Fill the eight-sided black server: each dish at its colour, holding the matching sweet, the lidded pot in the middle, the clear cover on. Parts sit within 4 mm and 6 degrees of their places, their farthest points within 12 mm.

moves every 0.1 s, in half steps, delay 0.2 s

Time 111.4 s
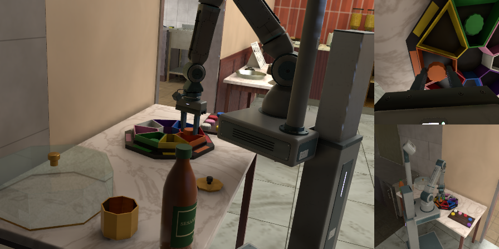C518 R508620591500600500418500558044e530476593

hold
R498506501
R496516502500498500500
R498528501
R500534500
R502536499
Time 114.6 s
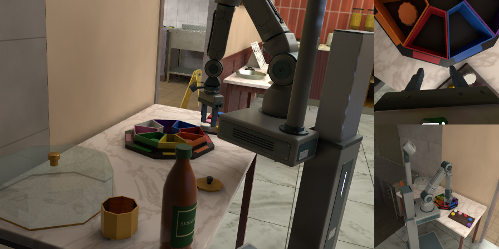C518 R530619623500600500451500587059e543474614

R556516581502534499500
R545530566500528500500
R529532542500518500500
R516524522
R504512505502502499500
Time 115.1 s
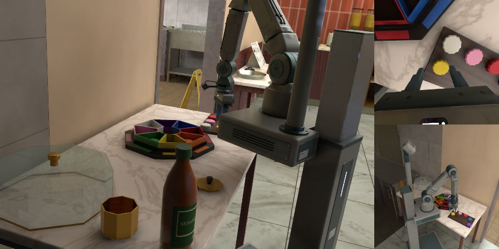C518 R544623644500600500478501598059e556477631

hold
hold
hold
R498510501
R497522503
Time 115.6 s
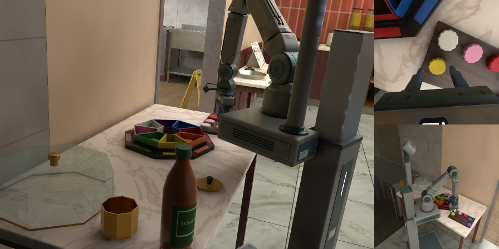C518 R545625645501600500480500598059e555480633

R497530503
R500528500
R502518499
R500508500
hold
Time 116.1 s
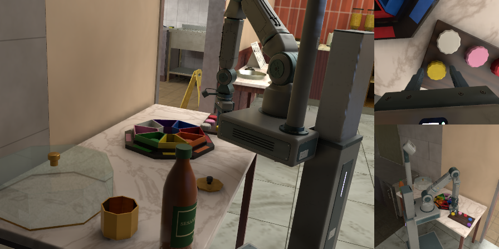C518 R545631645501600500480500598059e551485636

hold
R500498500501500502485
R500500500
hold
R500500500500500500497
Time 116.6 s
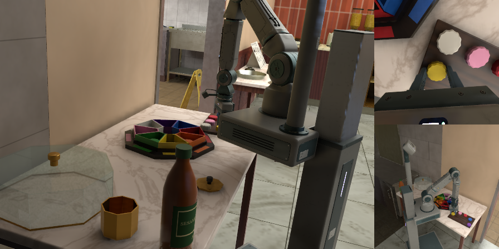C518 R545632645500600501480499598046e550486637

hold
R500500500500500500496
R500500500500500500508
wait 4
R500490500499500498509
R499476498
R494450490
R484432477
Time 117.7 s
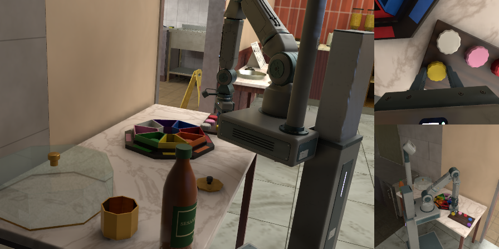C518 R545630646500600500480500598046e551485636

R466438456
R449458435
R435478423499502498500
R432492416
R433500413
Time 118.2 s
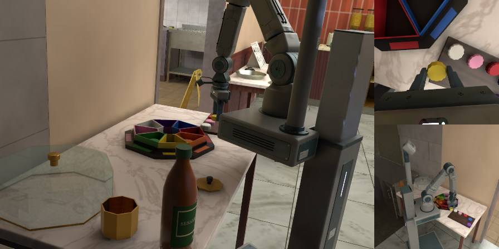C518 R536617634500600500480500598046e554473623

R431502414
R432502416
R432500416500502500500
R432500416
R431500414
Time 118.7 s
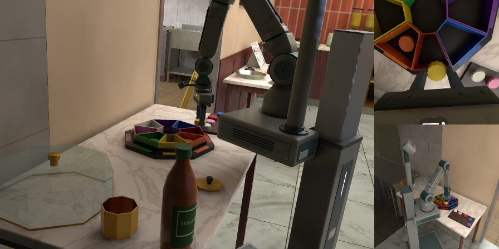C518 R517616611501600500481500598046e539473606

R431500414e465510432
R435500417
R443506426
R454512441500502500500
R470516465
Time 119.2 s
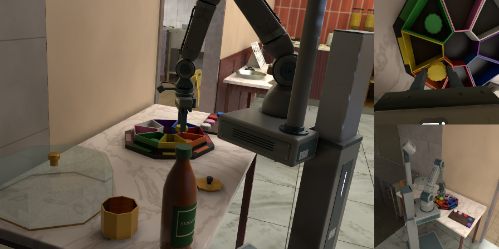C518 R499617589501600500482500598046e529475588

R487518484
R496512495
hold
hold
hold
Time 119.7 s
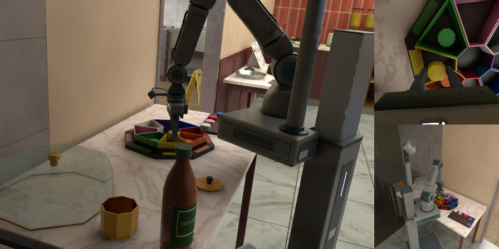C518 R493620582501600500483500599046e524480582

hold
R496508502499498503500
R494516502
R496526502499500503500
R498532501
R500534500499500503500
R500532500501500502500
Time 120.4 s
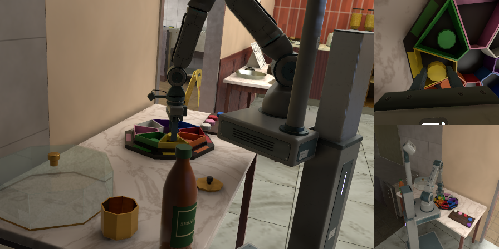C518 R492623582500600500482500598046e521482583

R500524500
R500516500
R501510502
R501508502500500500510
R500504500500500500504
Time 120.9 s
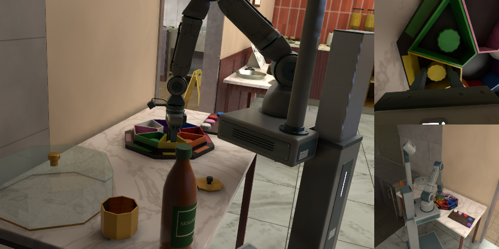C518 R492631582499600500482500598046e516487582

hold
hold
hold
hold
R500488500
R500474500
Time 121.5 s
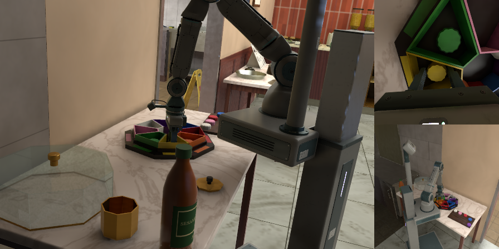C518 R492632582499600500482500598050e515488582

R502452499499500498500
R503438501
R501448502
R504470505499498498510
R511488521499496498500
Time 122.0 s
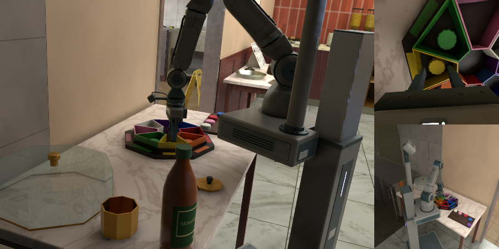C518 R492623582499600500482500598050e522481583

R522496541500492500500
R534500566500486500500
R544500584500480500500
R548500595500478500500
R552498598500478500500
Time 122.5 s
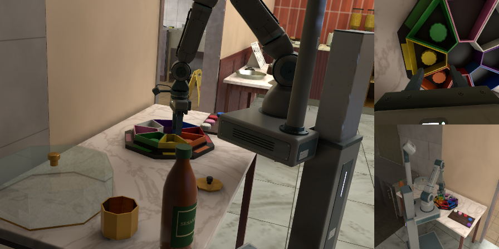C518 R497619591500600500476500597060e527478590

R551500596500480500500
R551500596500480500500
R549500596500478500500
R550500598500478500500
R552502598500480500500
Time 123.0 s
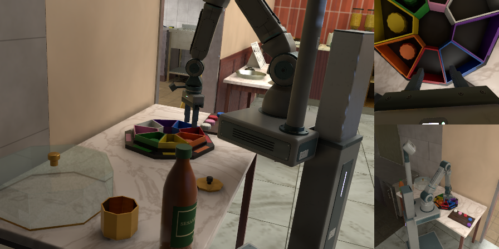C518 R511619616500600499458500591060e537476610

R550504594501480502500
R545516587501480502500
R539530577500482500500
R526532552500488500500
R513522527
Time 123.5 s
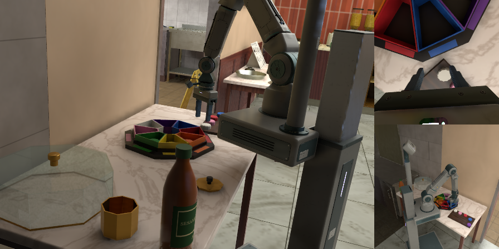C518 R524620642499600499441500580060e551479629

R506510508
R502504504502500499500
hold
hold
R499510498
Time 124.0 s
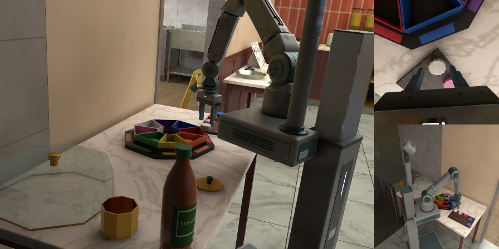C518 R528625649500600500436500577060e553484636

R499522498
R498530501502500499500
R500528500
R500518500
hold
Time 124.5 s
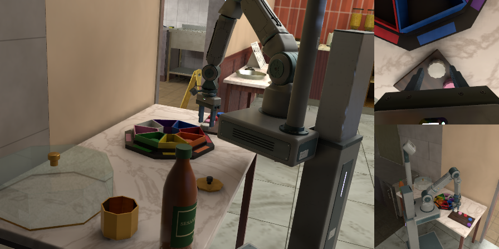C518 R528629649500600500436500577060e549486637

hold
R499500498500500500484
hold
R500502500
hold
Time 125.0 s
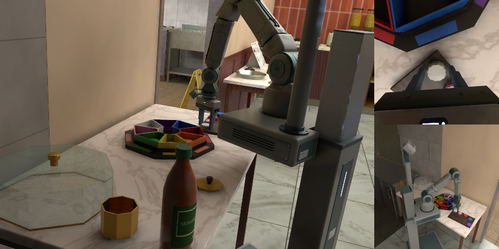C518 R528632649500600501436500577045e547488637

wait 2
R500492500500500500496
R498478501500500500509
R490452496500498500500
R479432487497496499500
R454436474497494499500
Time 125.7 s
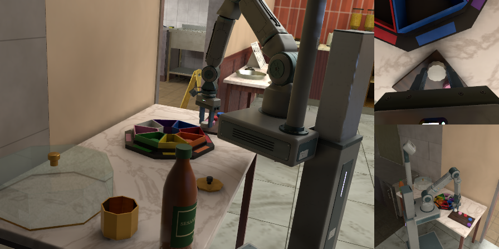C518 R528628649500600501436500577045e549487636

R430456462500492500500
R413478452500488500500
R407492448500488500500
R407500448500488500500
R405502449500486500500
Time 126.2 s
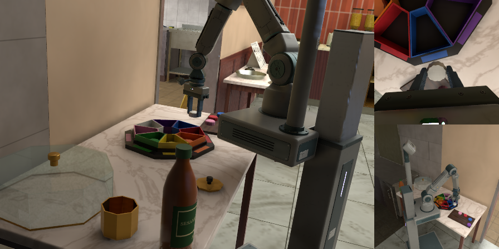C518 R511616640501600500430500572046e550479628

R405500449500486500500
R405500449501488502500
R407500450501488502500
R410502451498488501500
R426506459498490501500
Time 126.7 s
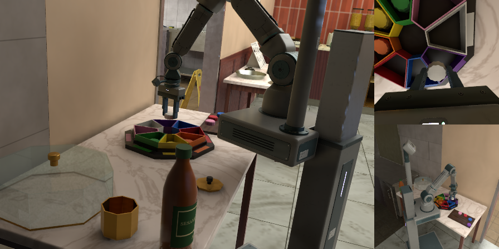C518 R485616626500600501422500563046e535484622

R446512470500494500500
R469516483501496502500
R489518494
R500512500
hold
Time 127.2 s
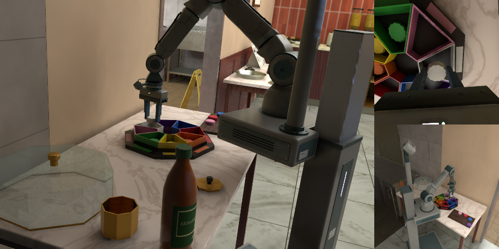C518 R470619618500600500418500557046e525491618

hold
R498506501
R496516502
R498526501
R500532500
R500534500
